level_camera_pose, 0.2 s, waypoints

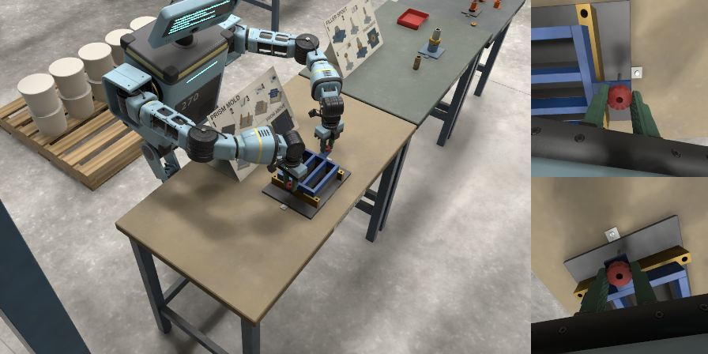R 104 1329 1221, 0 100 0, -69 0 73, 30. L 257 1330 1425, 0 100 -1, 80 1 60, 30. Base. Camera 2278, 1 73 69, 100 -1 0
R526832555500600500431500573030 L564832606500600499580501560030 B500500500

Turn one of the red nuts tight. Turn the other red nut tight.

R526832555501600500431501573040 L564832606500600499580501560040
